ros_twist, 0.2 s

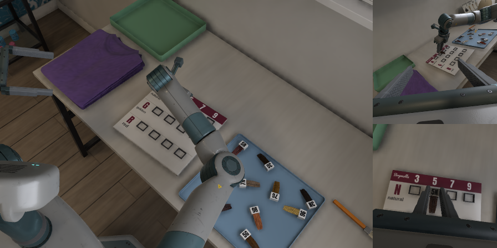R 695 167 57, 47 2 -88, 4 -100 0, 27. L 371 457 258, 74 -58 -34, -65 -75 -14, 128. Base. Camera 100 -334 1103, 42 34 -84, 66 -75 2

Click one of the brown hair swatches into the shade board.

right_twist: {linear: {x: -0.002, y: 0.007, z: -0.035}, angular: {x: 0.00, y: 0.00, z: 0.00}}
right_gripper: {position: 0.000}
left_twist: {linear: {x: 0.000, y: 0.000, z: 0.000}, angular: {x: 0.00, y: 0.00, z: 0.00}}
left_gripper: {position: 0.128}
cmd_vel: {linear: {x: 0.000, y: 0.000}, angular: {z: 0.00}}
